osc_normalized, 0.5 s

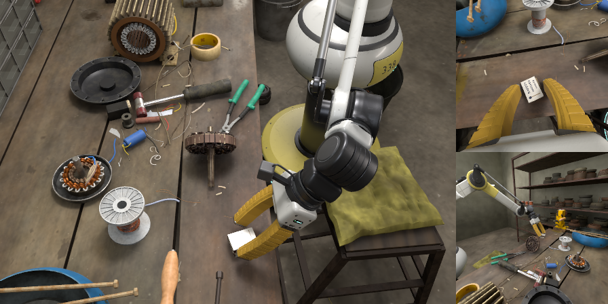R 282 -714 788, -38 -46 -80, -76 64 0, 51. Camera 570 -1017 1526, -47 44 -76, 69 72 -1

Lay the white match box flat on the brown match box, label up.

[0.057, 0.067, 0.228, 0.000, 0.000, 0.000, 0.09]
